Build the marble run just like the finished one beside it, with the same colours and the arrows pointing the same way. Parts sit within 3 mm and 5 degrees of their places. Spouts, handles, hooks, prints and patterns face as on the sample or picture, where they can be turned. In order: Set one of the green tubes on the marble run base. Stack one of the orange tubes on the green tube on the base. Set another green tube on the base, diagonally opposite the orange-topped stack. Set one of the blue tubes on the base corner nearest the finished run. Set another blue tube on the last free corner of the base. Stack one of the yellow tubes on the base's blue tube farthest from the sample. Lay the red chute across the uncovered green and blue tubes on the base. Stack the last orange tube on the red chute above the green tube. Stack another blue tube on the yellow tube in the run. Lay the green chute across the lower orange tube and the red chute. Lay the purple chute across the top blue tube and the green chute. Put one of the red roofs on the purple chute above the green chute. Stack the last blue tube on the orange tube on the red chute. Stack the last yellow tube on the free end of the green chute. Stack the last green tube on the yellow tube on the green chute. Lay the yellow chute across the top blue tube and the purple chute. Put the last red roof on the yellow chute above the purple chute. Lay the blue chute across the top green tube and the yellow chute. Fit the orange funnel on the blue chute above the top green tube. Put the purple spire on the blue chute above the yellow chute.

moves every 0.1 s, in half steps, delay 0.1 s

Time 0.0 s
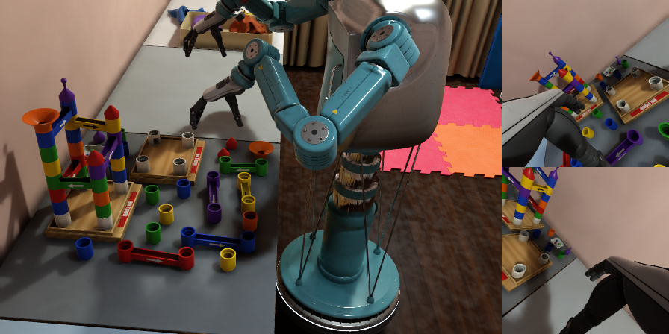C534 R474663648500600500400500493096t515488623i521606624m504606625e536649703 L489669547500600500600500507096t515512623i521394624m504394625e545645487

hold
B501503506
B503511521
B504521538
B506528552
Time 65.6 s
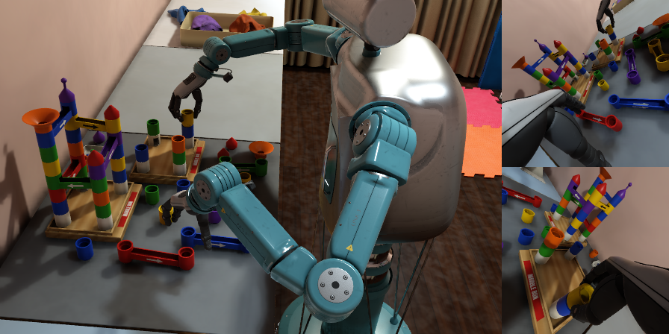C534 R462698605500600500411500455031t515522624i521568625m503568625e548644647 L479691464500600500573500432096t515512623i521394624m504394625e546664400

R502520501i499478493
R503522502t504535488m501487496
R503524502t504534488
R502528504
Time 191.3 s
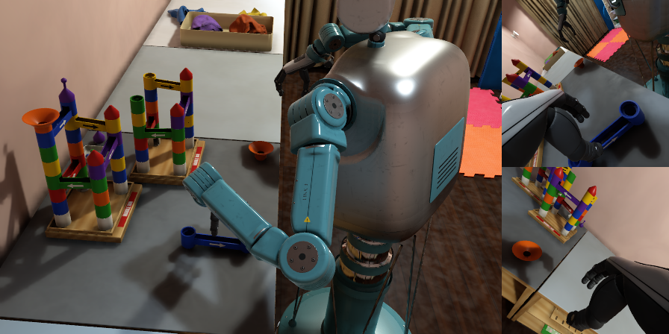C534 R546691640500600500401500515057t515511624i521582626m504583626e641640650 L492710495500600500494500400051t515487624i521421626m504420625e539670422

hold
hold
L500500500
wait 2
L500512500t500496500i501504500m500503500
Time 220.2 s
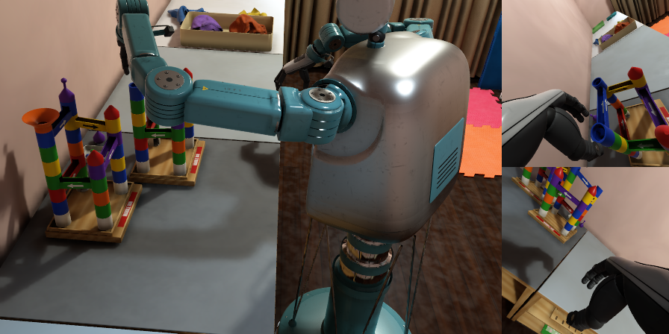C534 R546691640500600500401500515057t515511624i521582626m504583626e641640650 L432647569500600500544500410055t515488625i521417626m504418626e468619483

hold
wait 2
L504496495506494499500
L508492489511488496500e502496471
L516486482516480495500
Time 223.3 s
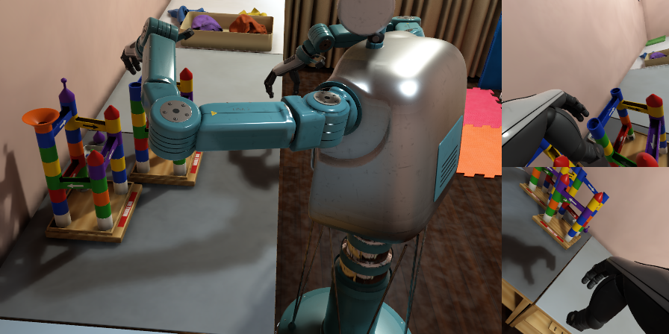C534 R537691636500600500400500508057t515511624i521582626m504583626e631640653 L442642559505593536580519442057t515489624i521417626m504417625e474622458

L511498546502508501500 B500500520
L511500546500508500500 B500500521
L512500547500508500500 B500500521
L514500548500510500500 B500500522
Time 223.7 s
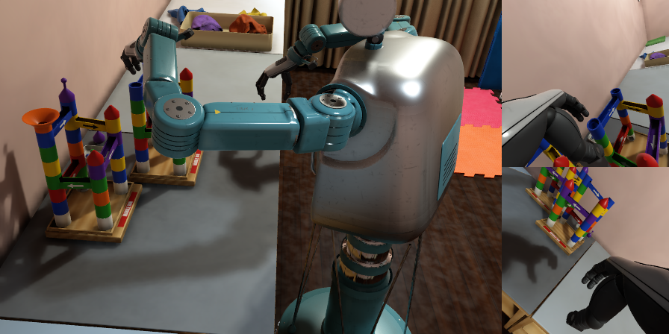C534 R530691632500600500400500502057t515511624i521582626m504583626e623640655 L442642559505593536579519442057t515489624i521417626m504417625e476621458

L514500551500510500500 B500500523
L513500552500510500500 B500500523
L513500552502510501500 B500500523
L515500554502510501500e494494538 B500500524
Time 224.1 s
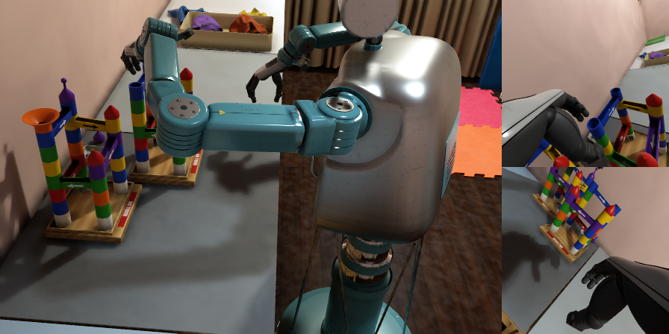C534 R522691627500600500400500495057t515511624i521582626m504583626e614640657 L442642559505593536579518442057t515489624i521417626m504417625e478621459

L515500554500510500500 B500500524
L515500554500510500500 B500500524
L513500552500510500500 B500500524
L514500551500510500500 B500500524
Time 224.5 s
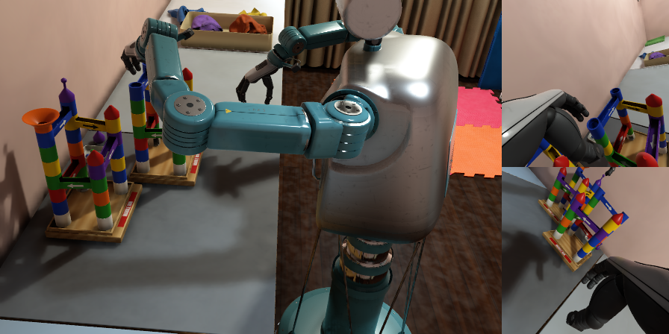C534 R514691621500600500401500487057t515511624i521582626m504583626e603640658 L442642559505593536579519442057t515489624i521417626m504417625e481620459

L514500551500508500500 B500500523
L513500550500508500500 B500500522
L513500550502508501500 B500500521
L512500547502508501500 B500500521
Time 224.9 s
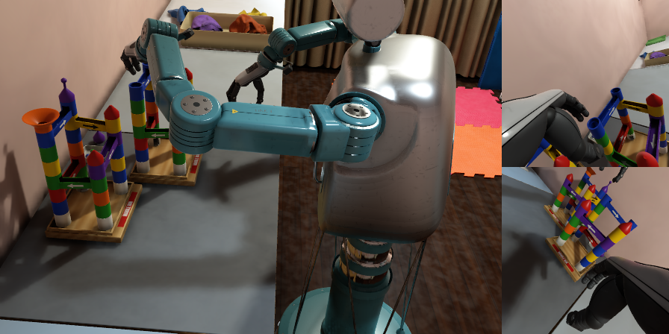C534 R507691615500600500402500480057t515511624i521582626m504583626e593640658 L442642559505593536580518442057t515489624i521417626m504417625e484620460

L512500544500508500500 B500500520
L512500541500508500500e499492532 B500500519
L511500538500508500500 B500500518
L508500536500508500500 B500500517
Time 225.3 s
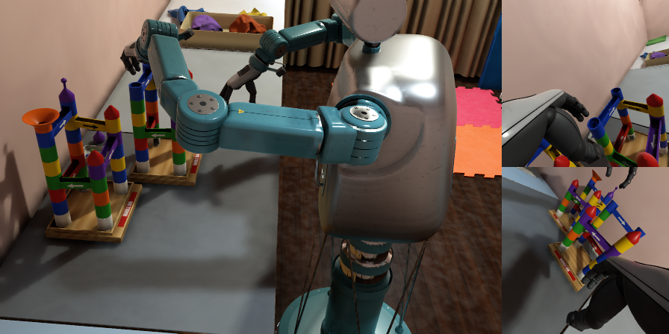C534 R502691609500600500403500474057t515511624i521582626m504583626e585640657 L442642559504593537580519443057t515489624i521417626m504417625e487620461

L509498534500506500500 B500500515
L507500530500506500500 B500500513
L505500526 B500500512
L506500525500504500500 B500500511
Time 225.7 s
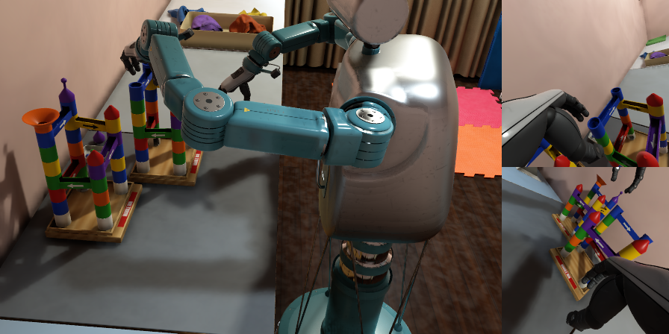C534 R497691605500600500405500470057t515511624i521582626m504583626e578640657 L442642559505593536580519442057t515489624i521417626m504417625e489619462

L506500519500504500500 B500500509
L505500516 B500500507
L503500512502502501500 B500500506
L501500508 B500500504
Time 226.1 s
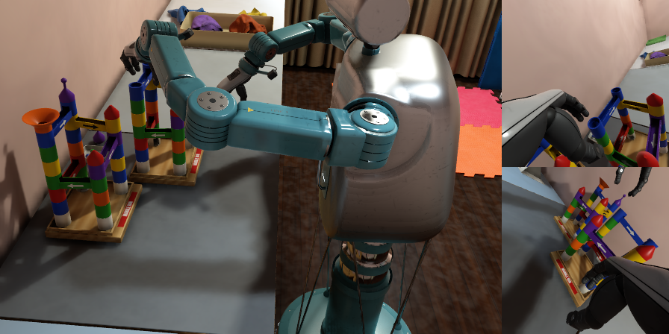C534 R495691602500600500406500467057t515511624i521582626m504583626e574640656 L442642558505593536580518443057t515489624i521417626m504417625e491619463

L502500504500502500500
L500500503
hold
hold
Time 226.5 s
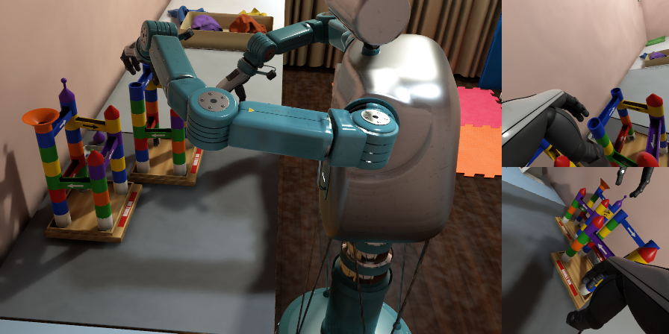C534 R494691601500600500406500466057t515511624i521582626m504583626e574640656 L442642559504593537579519442057t515489624i521417626m504417625e491619463

hold
R500478500 L498504499504494498500t500499500i500501500m500501500
R497454500 L500506497510488497500
R490432500 L501510496515482496500
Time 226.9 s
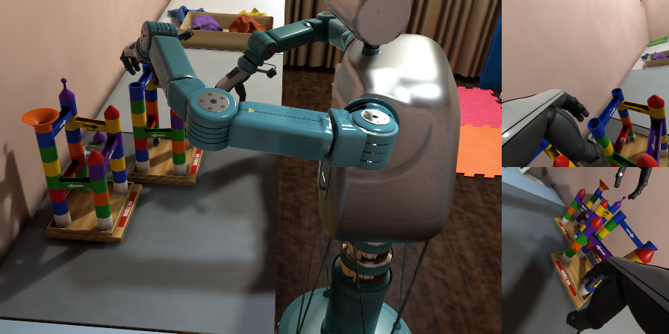C534 R494688601500600500406500466057t515511624i521582626m504583626e574639656 L442643559504592539581519445056t515488624i521417626m504417625e491620463

R483418500500502500500 L502512494519478494500
R473408502500510500500 L503514492520474493500
R466404505500518500500 L508516493522472491500
R461404508500526500500 L508516493522472491500
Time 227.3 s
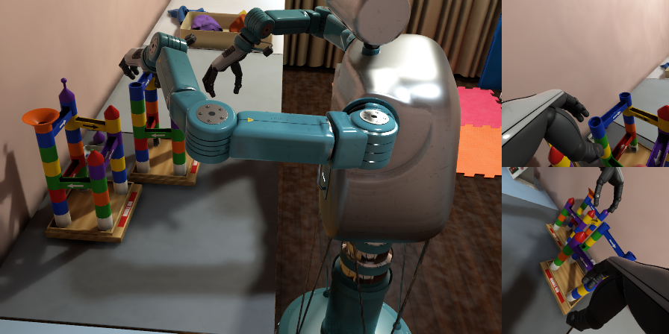C534 R490671602500600500404500471057t515511624i521582626m504583626e569636655 L442645558500586551590522462055t515488624i521418626m504418625e491623458

R454408511500530500500 L508516493522472491500
R443418512500530500500e435470476 L509518494522472491500
R433428512500528500500 L508520496523472492500
R419446512500526500500 L508522496523472492500
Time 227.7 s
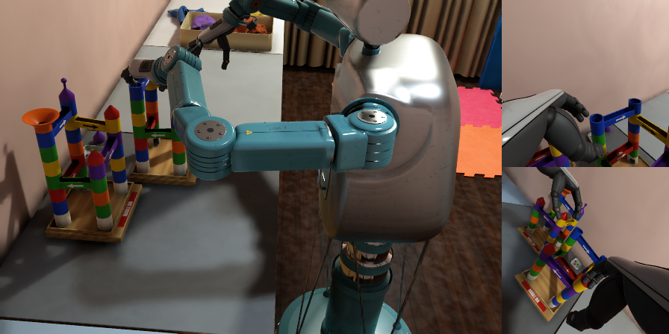C534 R479652604500600499400500491057t515511624i521582626m504583626e557631652 L444648557494577563597521485055t515488624i521418626m504418625e491630454

R406466509502524501500 L505524496523474492500e502536497
R400480507502516501500 L504528498522474491500
R396486505502508501500 L503530500522472491500
R396492505 L502532501522472494500
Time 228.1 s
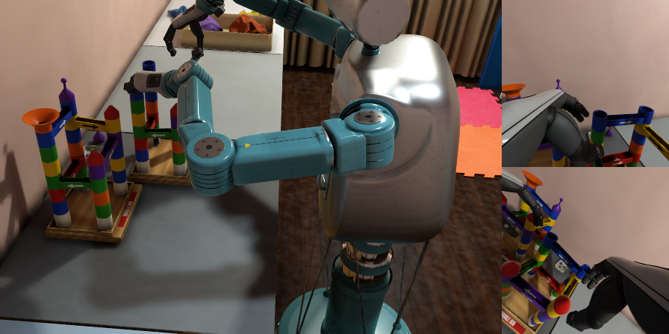C534 R460645606501600499400501506057t515511624i521582626m504583626e541627643 L445653557484566573598516507055t515488624i521418626m504418625e492638453

R399498502 L498536503522472494500
R412506501 L490546503522472491500
R429512502 L485552506522472491500
R452514504 L481552508519476494500e512544527
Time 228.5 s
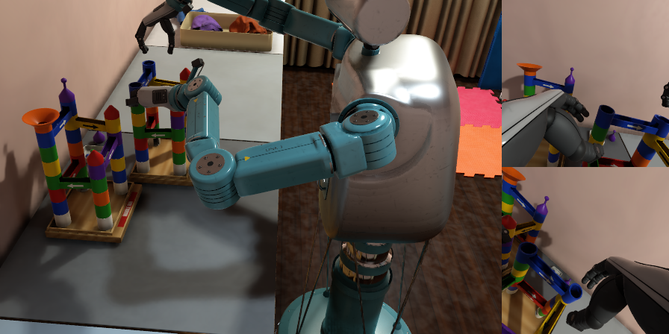C534 R440644606501600500400501506057t515511624i521582626m504583626e528624630 L443661557472555578595507529055t515488624i521418626m504418625e494649456

R470516503 L482548511515482496500
R486514502 L484538508510488497500
L486528505507492498500
L492516504
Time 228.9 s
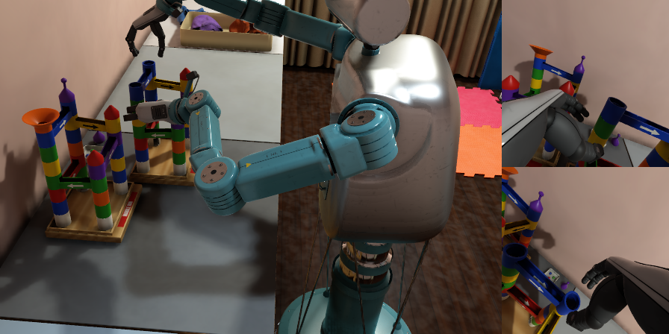C534 R435647607500600500400500506057t515511624i521582626m504583626e524624624 L439670559464548580591501541055t515488624i521418626m504418625e497657461

R500502500 L496508502
L497502500500498500500
hold
hold
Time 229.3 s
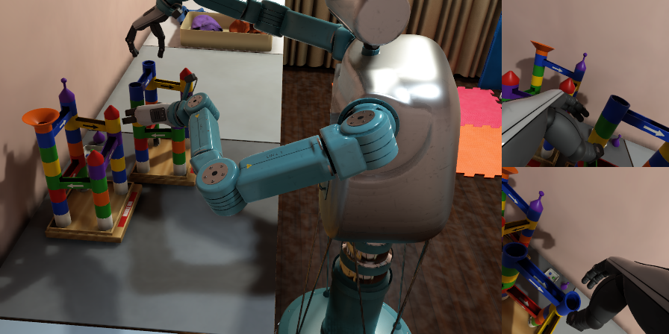C534 R435647607500600500400500506057t515511624i521582626m504583626e524624624 L438672560462548580590500543055t515488624i521418626m504418625e497659463

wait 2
R500514500t500506500i500495500m500494500e504500505 L494506511t500495500i500505500m500505500
R501528498 L486514522
R501536498i500495500m500494500 L483520530i500505500m500505500
R500536500t500503500m500498500 L483520530t500496500m500501500
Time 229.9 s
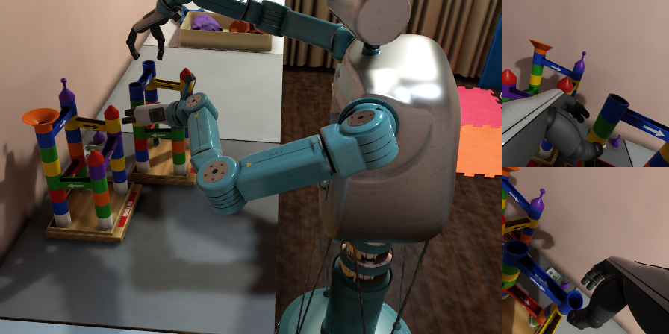C534 R435650606500600500400500506049t515514624i521579626m504579626e525625625 L437673562462548579590500543048t515485624i521421626m504421625e497659466

R500530500t501512499i500492499m500496499 L484516525t501488498i500508498m500504499
R500522500t500501500i500498500m500499500 L488512519500502500500t500499500i500503500m500501500
R500514500t500499500 L494508511i500499500
R500506500i500503500m500501500 L496504505t499505501
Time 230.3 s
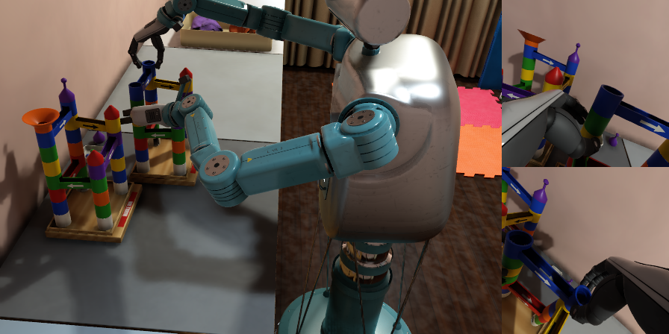C534 R435657606500600500400500506037t516522624i521573625m504575625e526629626 L434676567463548580591500542037t516478624i521427625m504425625e498659472

hold
Lt500501500
hold
hold
R500502500t500505500i500495500m500495500 L497500500500498500500t500495500i500505500m500505500
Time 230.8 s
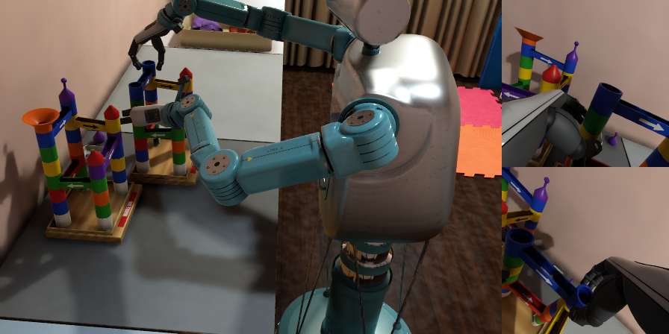C534 R435657606500600500400500506043t515518624i521576625m504575625e526629627 L433677568463548580591500542043t515482624i521424625m504424625e498659472

hold
Rt500505500m500495500 Lt500495500i500505500m500505500
Rt500504500i500496500m500495500 Lt500501500i500505500m500505500
Rt500499500i500501500m500495500 Li500505500m500505500
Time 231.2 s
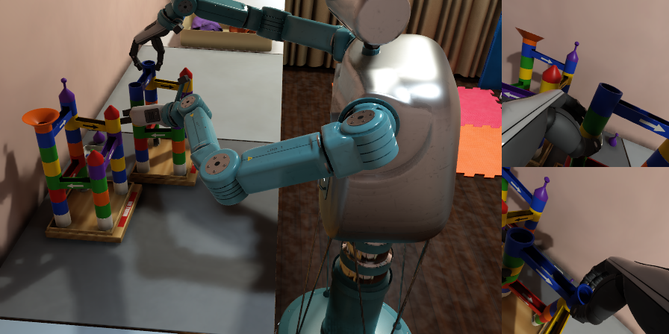C534 R435658606500600500400500506034t515522624i521572625m504571625e526629627 L433677568463548579590500543035t515479625i521429625m504429625e498659473

Rt500506499i500497499m500498499 Lt501494499i500503499m500501499
Rt501519495i499489497m500495498 Lt502479495i500510497m500503498
Rt502525493i499485496m500494497 Lt503467490i499517495m500507497
Ri499487497 Lt503466489i499520494m500510497
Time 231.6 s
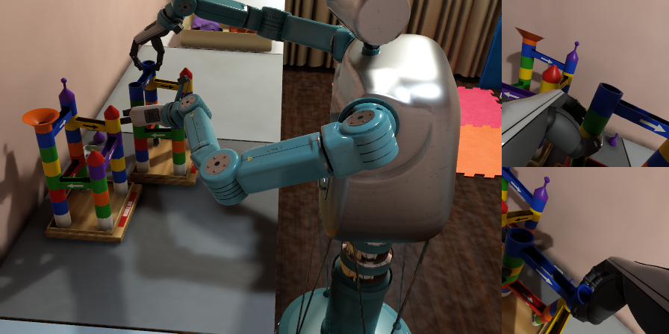C534 R435658606500600500400500506030t515524624i521570625m504569625e526629627 L433677568463548579590500543032t515478624i521431625m504430625e498659473

Rt502524493i499485496m501491497 Lt504467489i499521493m500511497
R500498500 L498498499i500522493
R500496500t503525492i500484496 L498496499
R500494500 L500494500t504467488
R500492500t503526492i499484496 L500494500
Rt502527491i499483495m500490497 L500492500
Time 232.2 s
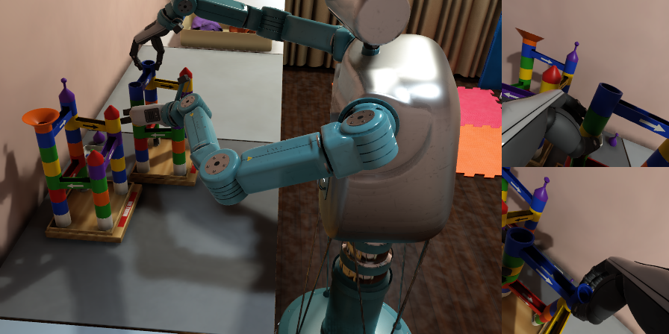C534 R435657606500600500400500506029t515525624i522569625m504569625e526629627 L433677568463548579590500543031t514477624i522431625m504431625e498659473

R500494500t503529490i499482494
Ri499481494m500489496 L498496499
R500498500t503529490m501489496
Rt503530489i498481494
hold
Rt504531489i499480494 L498498499
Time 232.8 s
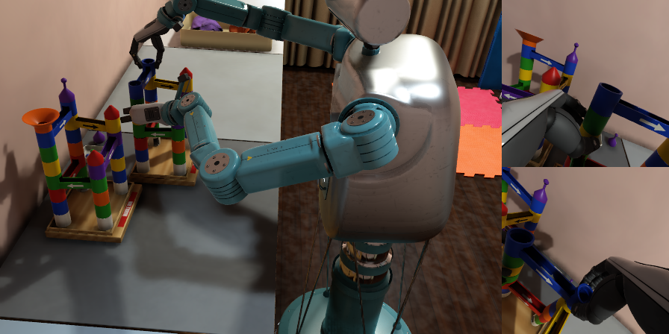C534 R435656606500600500400500506029t515525624i521569625m504569625e526629626 L433676568463548580591500542031t514477624i522431625m504431625e498659473

Rm500488496 Le496492499
hold
hold
L500498500500498500500
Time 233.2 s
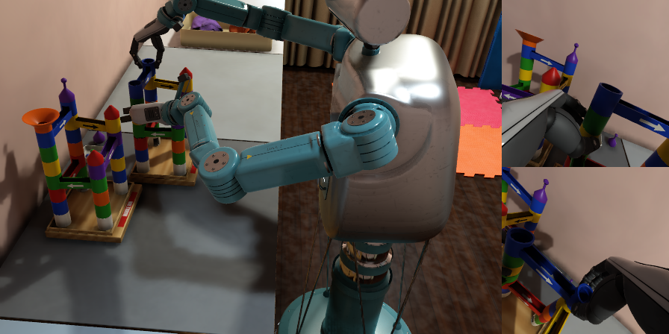C534 R435656607500600500400500506029t515525624i522569625m503569625e526629626 L433676568463548580590500543031t514477624i522431625m504431625e498658473

L500498500500494500500
R500498500 L500498500499492502500
L500498500499492502500
R501496498 L500496500500494500500
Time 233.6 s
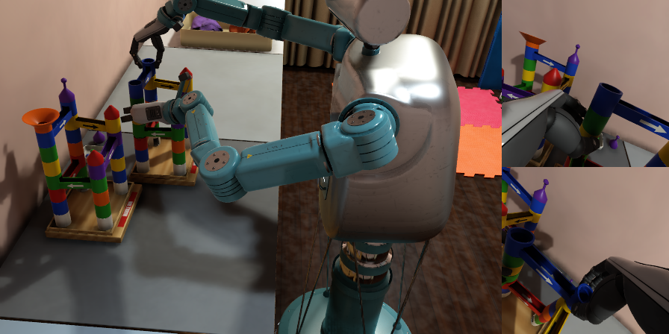C534 R435656607500600500400500506029t515525624i522569625m503569625e526629626 L433675568459548578589500546031t514477624i522431625m504431625e498658474

L500496500500494500500
R500498500
Lt506467489i498522493m501511496
hold
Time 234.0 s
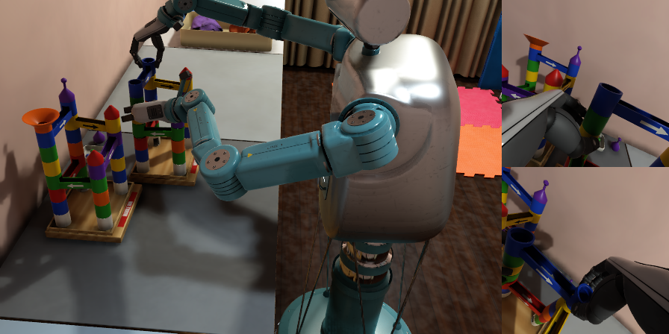C534 R435655606500600500400500506029t515525624i522569625m503569625e526628627 L433675568457548577587500549031t514477624i522431625m504431625e498658475

hold
L500500500500504500500
L500500500500510500500
L498500499500514500500
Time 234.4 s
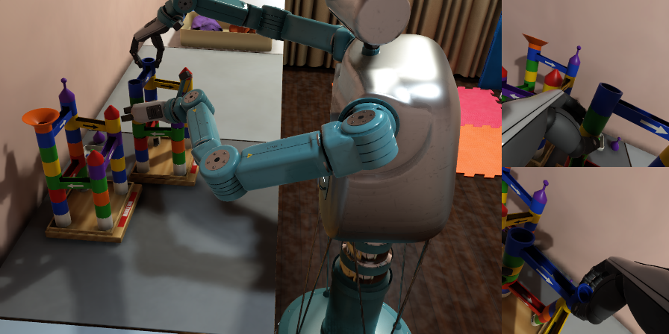C534 R435655607500600500400500506029t515525624i522569625m503569625e526628626 L433675568459548577588500547031t515477624i521431625m504431625e498658475

L498498499500514500500
L498498499500514500500
L498498499500514500500
L500498500501512498500
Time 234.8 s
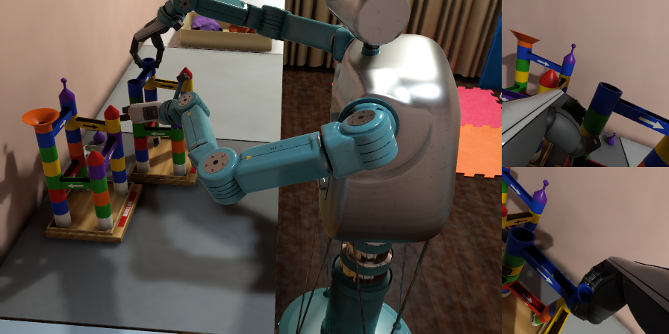C534 R435655606500600500400500506029t516525624i522569625m503568625e526628626 L433675568467548581593501538031t516477624i521431625m504431625e497658471

L500498500
L500498500500504500500
hold
hold
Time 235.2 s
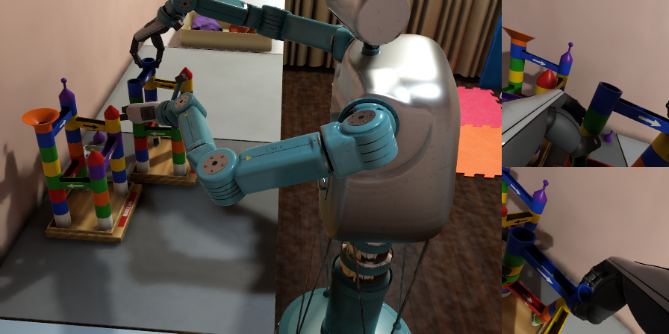C534 R435655607500600500400500506029t516525624i522569625m503569625e526628626 L433675568470548582594500534031t516477624i521431625m504431625e497657470

R500498497 L500500500503500500500
R500496497 Lt502467488
R498494496502500501500 L501498498503500500500
R500492497503500500500
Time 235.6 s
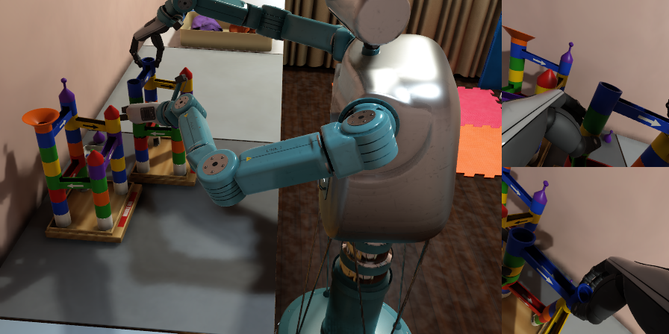C534 R435655606500600500400500506029t516525624i522569625m503568625e526628626 L433675568470547583594500534031t516477624i521431625m504431625e497658469

R501494496503500500500 L501498498503500500500
R500494497
R500496497502500501500 L498498499503502500500
hold
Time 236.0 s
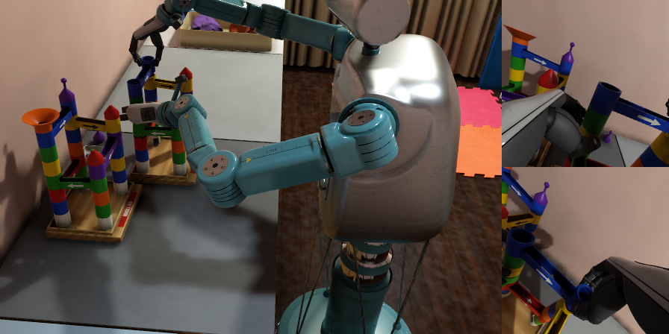C534 R435654605500600502400500506029t516525624i522569625m503568625e525627625 L433674568470546584594499534031t516477624i521431625m504431625e497658469

R500498500 L500498500
Rt503532488i498479493m502489496
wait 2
R500498500 L500496500
R500496500
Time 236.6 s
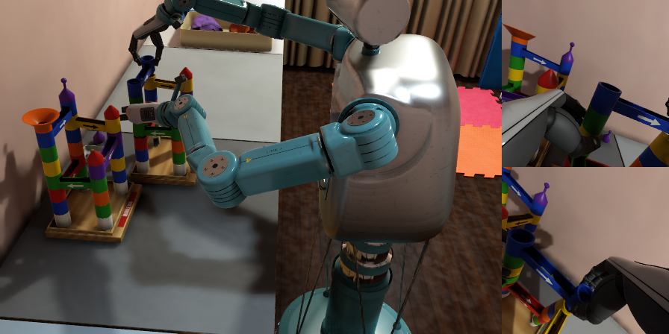C534 R435653605500600502400500506029t516525624i521569625m505569625e525627625 L433674568471546584594499533031t516477624i521431625m504431625e497658469

R500494500 L500492500
R500492500 L500490500
R500492500 Le497490498
L498494499
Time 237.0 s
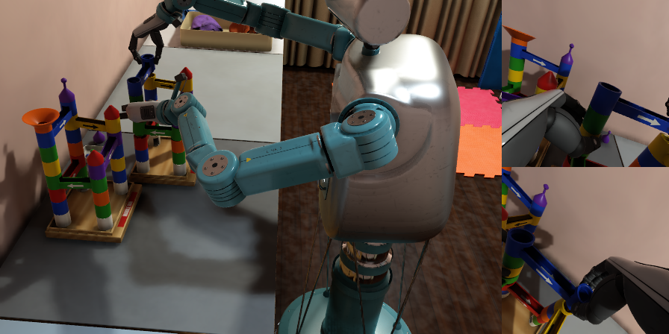C534 R435652606500600502400500506029t516525624i521569625m505569625e525626625 L433673568471546584594499533031t516477624i521431625m504431625e497658469

R500498500
hold
Lt501467488
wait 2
R500502500 L500502500
R502506501 L500502500499500502500
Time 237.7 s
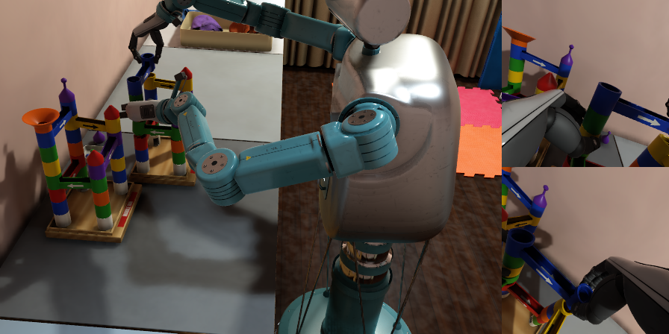C534 R435652605500600502400500506029t516525624i521569625m505569625e525626625 L433672568471546584594499533031t515477624i521431625m504431625e497656468

R500508503 L500504500
R500508503498500499500 L502506501497500500500
R500508503497500500500 L502508501
R500510503497500500500 L502508501497500500500
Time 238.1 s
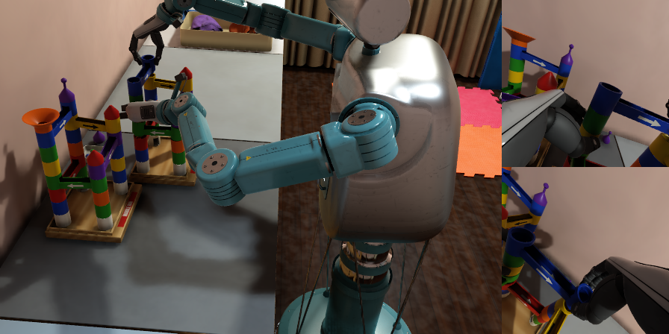C534 R435653606500600502400500506029t516525624i521569625m505569625e525627626 L433673568471547583594499534031t515477624i521431625m504431625e497657469

R500508503 L502506501
R502506501 L502504501
R500504500
hold
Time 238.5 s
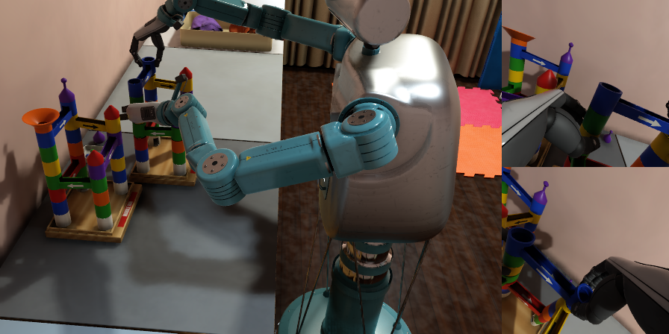C534 R435655606500600501400500506029t516525624i521569625m505569625e526628626 L433675568470547583594500534031t515477624i521431625m504431625e497657469

L500500500
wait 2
Rt501517496i499489497m500494498
Rt499500500i500499500m500499500
Rt500499500i500501500m500501500
Rt500499500i500502500m500502500
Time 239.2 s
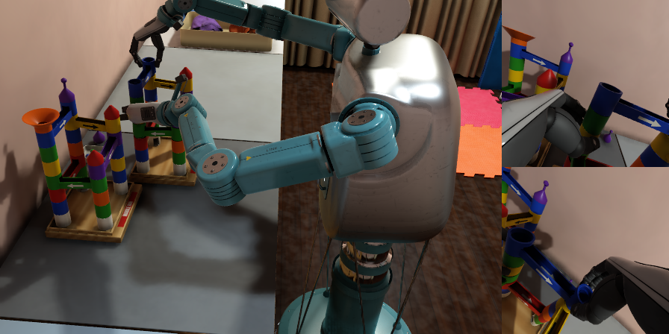C534 R435655606500600501400500506032t515523624i521570625m504569626e526628626 L433675568470547583594500534031t514477624i521431625m504431625e497657469

Rt500499500i500502500m500503500
Rt500498500i500503500m500503500
Rt500492500i500508500m500508500
Rt500492500
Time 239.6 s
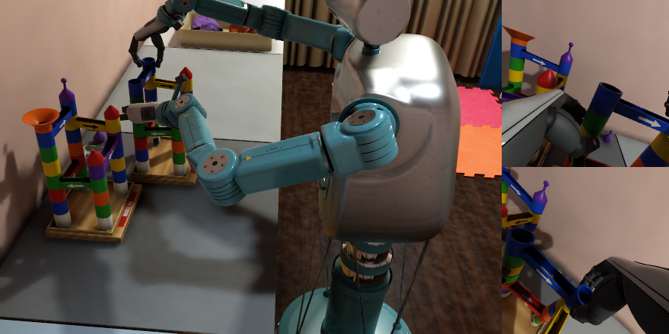C534 R435655606500600501400500506037t515521624i522573625m504573626e526628626 L433675568470547583594500534031t514477624i521431625m504431625e497657469

Rt500494500
Rt500498500
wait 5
Lt504467488i499522492
hold
hold
R501478496t500503500i499499500m500499500
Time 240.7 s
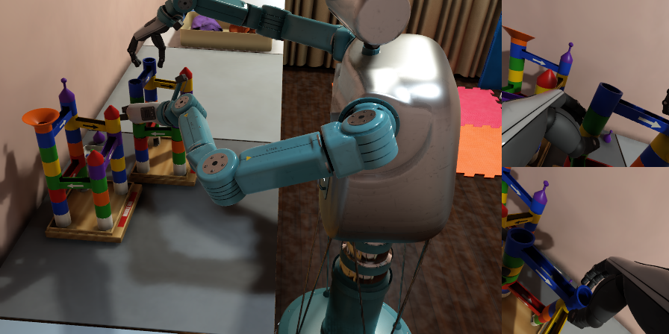C534 R435655606500600501400500506050t515514624i522579625m504579626e526628626 L433675568471547583594500534031t514477624i520431625m504431625e497657469

R501458488497500500500t500508499i499496500m500497499
R510444470496500499500t500503500i500499500m500499500
R525448454493502500500t500499500i500499500m500499500
R548478443492500501500t500497500
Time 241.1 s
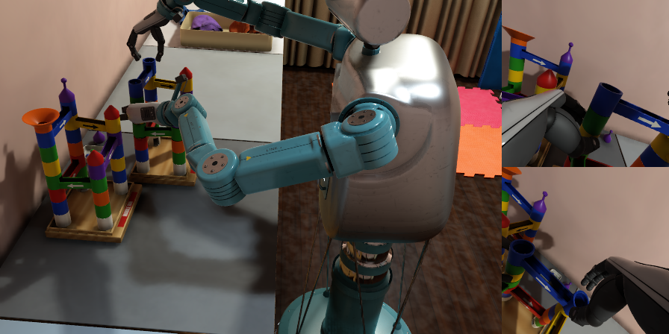C534 R436648603500600499400500506043t515519624i521577625m504577625e525625625 L433675568471547583594500533031t514477624i520431625m504431625e497657469

R566518445490500500500e529520542
R573548452488500499500e535536546
R570562453488500499500e536546539
R563570452490500500500e532546531
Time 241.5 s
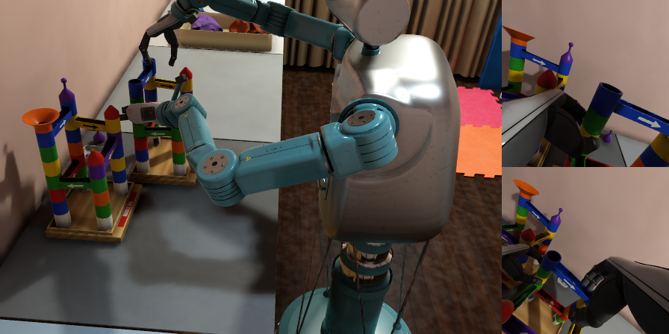C534 R448649592499600492400500507046t515516624i521577625m504577625e529628631 L433675568471547583594500533031t514477624i520431625m504431625e497657469

R555574454491500498500
R537570458493500500500
R522558464493500500500
R511544476
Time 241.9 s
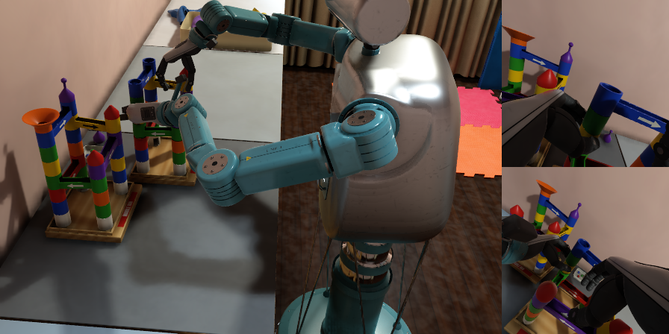C534 R459663582499599486400499507046t515516624i521577625m504577625e535637636 L433675568471547583594500533031t514477624i520431625m504431625e497657469

R504530488
R502518494
R500510497
hold
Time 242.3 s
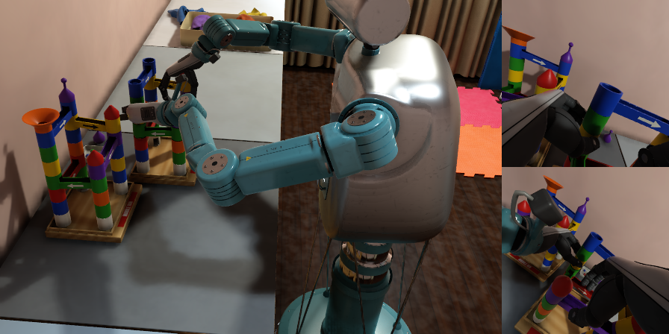C534 R461670578499599484400500507046t515516624i521577625m504577625e535641636 L433675568471547583594500533031t514477624i520431625m504431625e497657469

hold
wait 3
R502512501503500500500t500505500i500495500m500495500
R500524503
R502532501i500495500m500495500
